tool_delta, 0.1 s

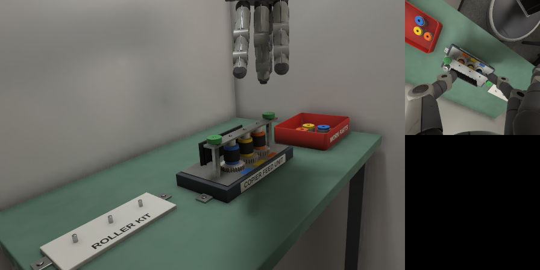R 110 58 576, 0 100 0, -24 0 -97, 69, tips 0 -47 176, 30 125 157, 0 45 178, -30 123 159. Camera 276, -3 30 96, 100 9 0

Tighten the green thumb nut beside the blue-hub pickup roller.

R506495497500500505501t500499500i500500500m500501500r500502498
